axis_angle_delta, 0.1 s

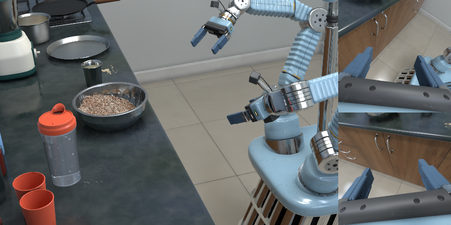R 346 -246 90, 78 41 -48, 48 -88 3, 94. L 406 292 98, 33 -79 -52, -89 -45 12, 87. Camera 937 1619 876, -20 -86 -48, -96 26 -6

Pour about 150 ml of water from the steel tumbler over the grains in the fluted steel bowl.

right position: 2.6 0.7 -0.3; rotation: 0.31 -0.94 -0.12 8.5
left position: 3.0 -1.6 0.7; rotation: -0.03 0.09 1.00 5.5; gripper: 8.2
